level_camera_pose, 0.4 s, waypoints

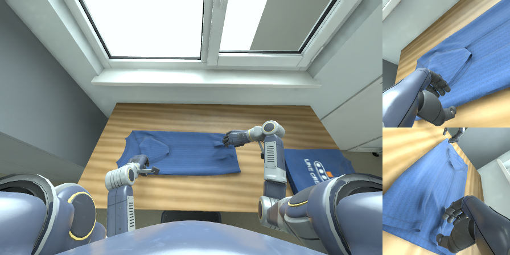R 226 651 318, 0 98 17, -100 -2 9, 32, tips 15 23 124, 21 70 126, 4 70 126, -12 70 122, -28 72 109. L -228 651 185, 0 99 -11, 14 -11 -98, 32, tips 15 -23 124, 21 -70 126, 4 -70 125, -12 -71 122, -28 -73 109. Base. Head 0 56. Camera 1518, 0 83 56, 100 0 0
R556663329500598517400498509032t500500500i500500500m500500500r500500500l500500500 L443663296500599489514489402032t500500500i500500500m500500500r500500500l500500500 B500500500 E500500

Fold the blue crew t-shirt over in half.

R557664305499600502400499504038t500497500i500504500m500503500r500504500l500504500 L464656309500600497481497402038t500503500i500496500m500497500r500497500l500497500
